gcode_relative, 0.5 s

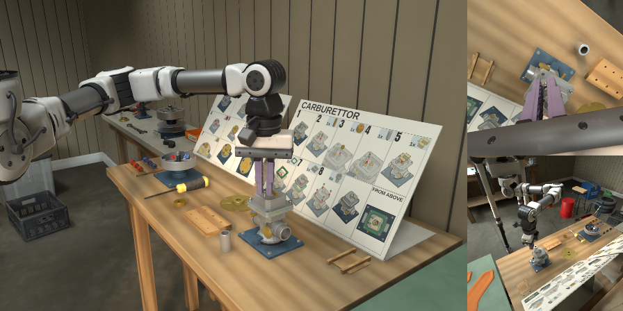R 707 -30 153, 0 1 -100, -77 63 0, 8. Base. Camera 341 -644 462, 41 85 -32, 90 -44 -3

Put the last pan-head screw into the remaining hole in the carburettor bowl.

G91 G1 X1.7 Y-3.0 Z-19.0 A0.0 B0.0 C0.0 S0.0
